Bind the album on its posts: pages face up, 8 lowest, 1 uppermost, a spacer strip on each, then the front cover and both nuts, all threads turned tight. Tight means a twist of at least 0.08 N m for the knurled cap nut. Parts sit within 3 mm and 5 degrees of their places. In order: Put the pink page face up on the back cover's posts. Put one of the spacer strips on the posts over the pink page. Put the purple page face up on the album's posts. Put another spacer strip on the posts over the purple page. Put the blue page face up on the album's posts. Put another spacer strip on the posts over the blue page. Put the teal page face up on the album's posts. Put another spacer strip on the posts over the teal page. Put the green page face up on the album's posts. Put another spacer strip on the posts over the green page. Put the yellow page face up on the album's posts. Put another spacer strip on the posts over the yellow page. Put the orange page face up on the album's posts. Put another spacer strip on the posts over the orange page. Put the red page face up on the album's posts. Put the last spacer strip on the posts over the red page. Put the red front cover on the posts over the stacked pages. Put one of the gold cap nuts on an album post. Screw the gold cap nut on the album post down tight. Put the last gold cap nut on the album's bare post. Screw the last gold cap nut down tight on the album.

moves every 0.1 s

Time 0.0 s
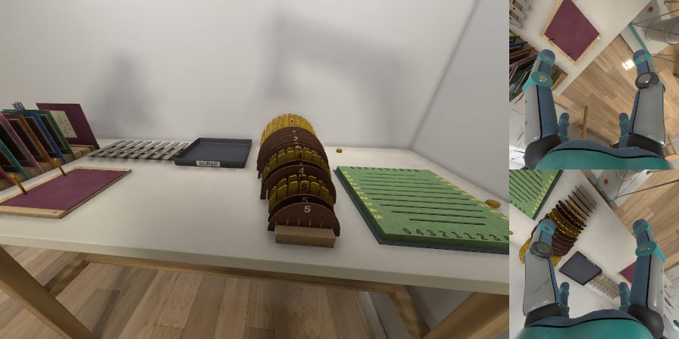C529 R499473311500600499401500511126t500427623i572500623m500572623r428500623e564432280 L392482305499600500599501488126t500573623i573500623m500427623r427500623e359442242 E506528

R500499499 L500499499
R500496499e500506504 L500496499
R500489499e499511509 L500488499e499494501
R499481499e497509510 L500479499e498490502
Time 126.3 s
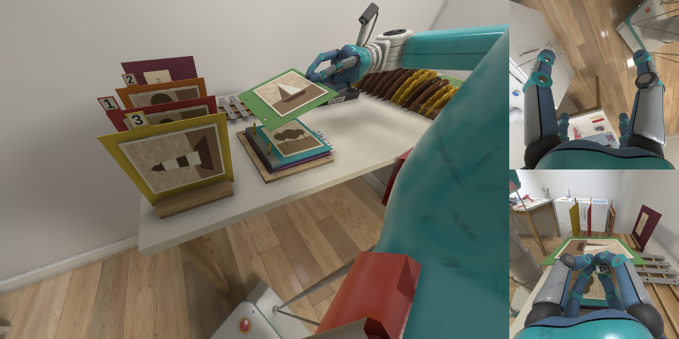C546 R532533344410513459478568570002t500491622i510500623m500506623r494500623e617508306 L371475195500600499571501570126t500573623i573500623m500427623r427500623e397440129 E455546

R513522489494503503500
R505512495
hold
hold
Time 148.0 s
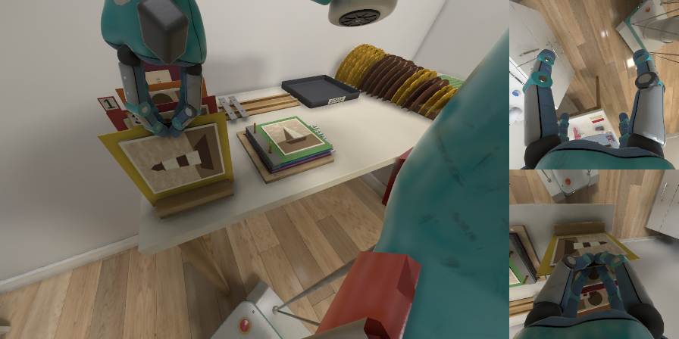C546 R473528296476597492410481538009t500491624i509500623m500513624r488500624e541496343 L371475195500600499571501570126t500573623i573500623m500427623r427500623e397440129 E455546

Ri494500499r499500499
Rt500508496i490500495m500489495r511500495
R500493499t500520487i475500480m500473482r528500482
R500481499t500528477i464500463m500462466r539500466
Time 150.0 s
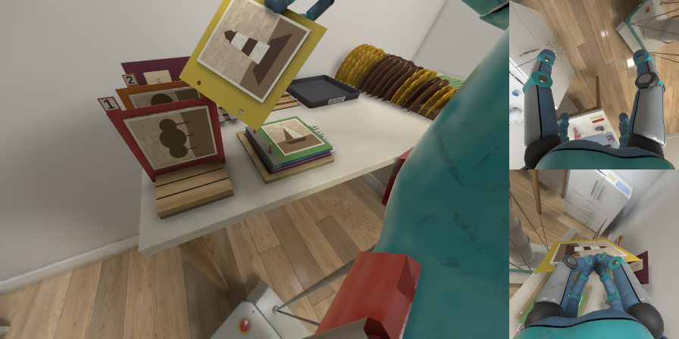C546 R509503327421544457466527590002t500494622i507500624m500509622r491500622e609507316 L371475195500600499571501570126t500573623i573500623m500427623r427500623e397440129 E455546

R534523519482517507500
R533529517482516507500
R531536515482515507500
R530543513483515507500
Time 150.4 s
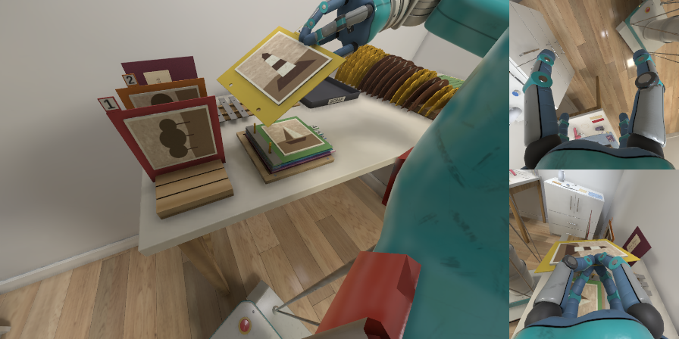C546 R524516335408524469484549586002t500494622i507500624m500509622r491500622e615517295 L371475195500600499571501570126t500573623i573500623m500427623r427500623e397440129 E455546

R527547511484514507500
R524547509485513506500
R519540507488510504500
R512529504492506503500
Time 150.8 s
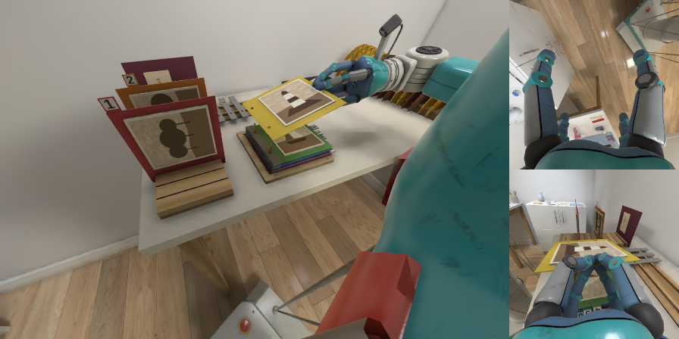C546 R534533340402510483494565576002t500494622i507500624m500509622r491500622e613525281 L371475195500600499571501570126t500573623i573500623m500427623r427500623e397440129 E455546

R505518502496503501500
R501507501
R500500500500500500500
hold
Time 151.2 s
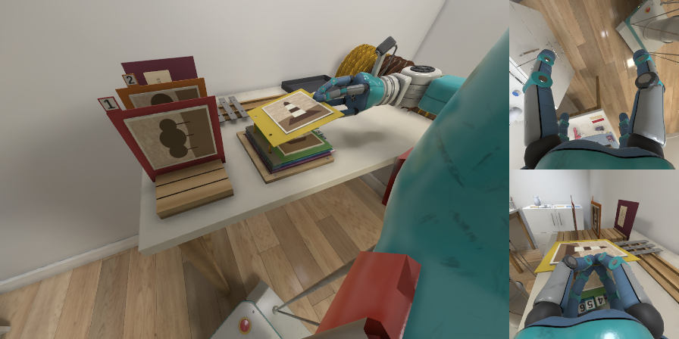C546 R536540341401508486495569573002t500494622i507500624m500509622r491500622e612526280 L371475195500600499571501570126t500573623i573500623m500427623r427500623e397440129 E455546

hold
hold
hold
R500498500
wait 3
R499503500502498501500
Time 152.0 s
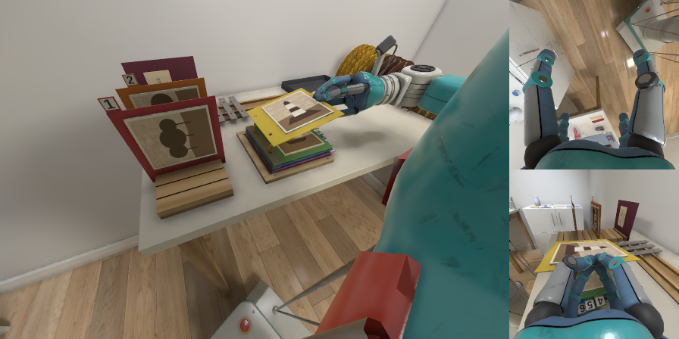C546 R536540341401508486495568573002t500494622i507500624m500509622r491500622e612526280 L371475195500600499571501570126t500573623i573500623m500427623r427500623e397440129 E455546

R499507499503497501500
R499506499
R500504500
R501503500
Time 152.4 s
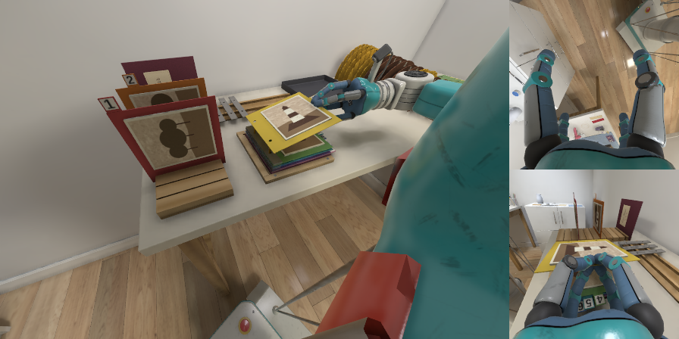C546 R535543341402507484493567574002t500494622i507500624m500509622r491500622e610527281 L371475195500600499571501570126t500573623i573500623m500427623r427500623e397440129 E455546

R501502500
R500502500
R500503500
hold
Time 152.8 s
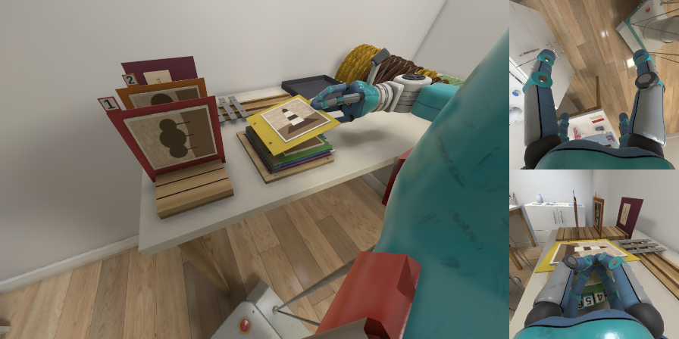C546 R535544341402507484493567574002t500494622i507500624m500509622r491500622e610528281 L371475195500600499571501570126t500573623i573500623m500427623r427500623e397440129 E455546

R501501500
hold
R500500499
hold
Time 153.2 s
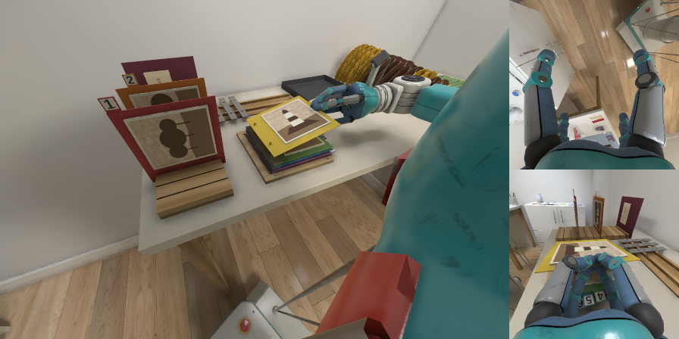C546 R535545341402507484493567574002t500494622i507500624m500509622r491500622e609528281 L371475195500600499571501570126t500573623i573500623m500427623r427500623e397440129 E455546

R499499499
R499499500
hold
R500500501
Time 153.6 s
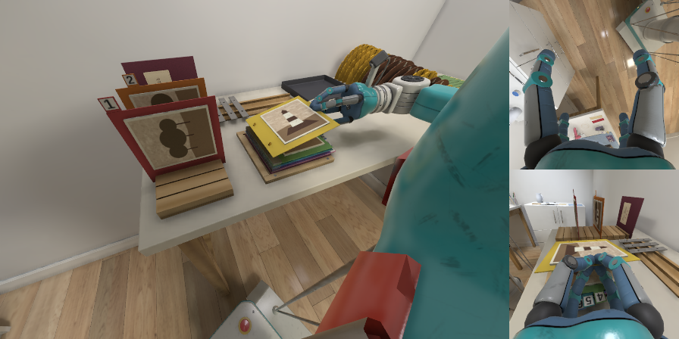C546 R535545341402507484493567574002t500494622i507500624m500509622r491500622e609528281 L371475195500600499571501570126t500573623i573500623m500427623r427500623e397440129 E455546

R501500501
R501501500
R501502499
R500503499501500500500
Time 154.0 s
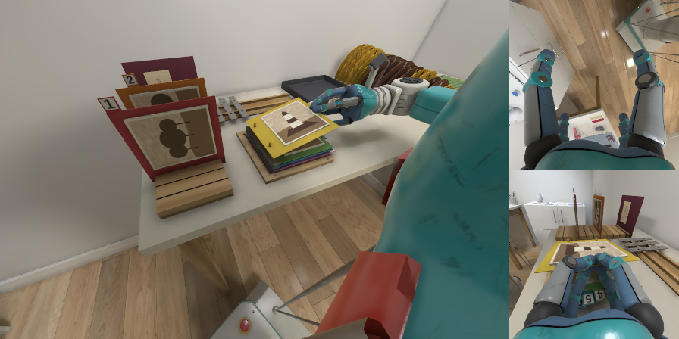C546 R535546341402507484493567574002t500494622i507500624m500509622r491500622e609528282 L371475195500600499571501570126t500573623i573500623m500427623r427500623e397440129 E455546

R500503499
R500503500
R500503500
R500502500
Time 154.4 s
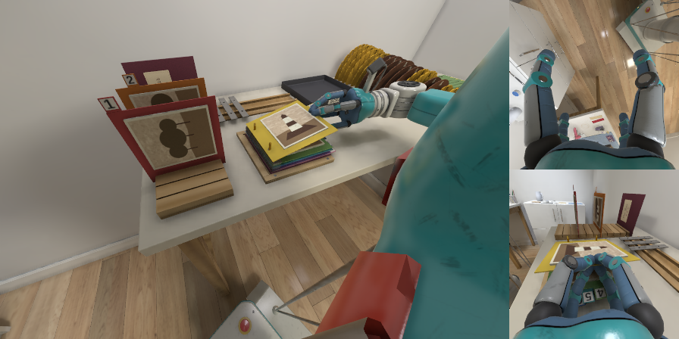C546 R535548341402508484493566575002t500494622i507500624m500509622r491500622e608529282 L371475195500600499571501570126t500573623i573500623m500427623r427500623e397440129 E455546

R501502499
hold
R500500500
hold
